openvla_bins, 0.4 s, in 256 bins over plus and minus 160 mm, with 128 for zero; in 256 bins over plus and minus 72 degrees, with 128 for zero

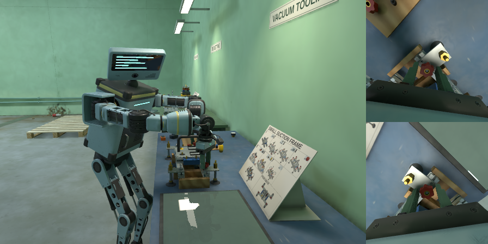R 109 205 1129, 1 98 20, -55 17 -82, 43. L 79 133 1471, 2 98 21, 66 15 -74, 43. Base. Camera 529, -1 -98 -20

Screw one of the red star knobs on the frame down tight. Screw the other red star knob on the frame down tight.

129 128 128 128 128 128 0 128 128 128 128 128 128 0 128 128 128
